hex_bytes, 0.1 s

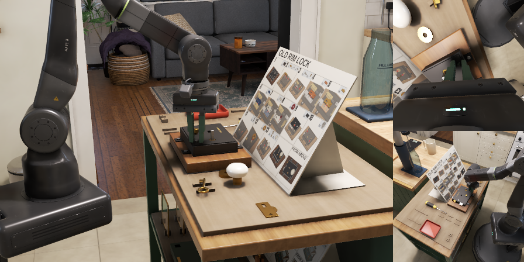R -10 456 1327, 0 100 0, -98 0 18, 14. Base. Camera 542, -1 31 95, 100 2 0

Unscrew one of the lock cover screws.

800800800809804AA9DE7800800800
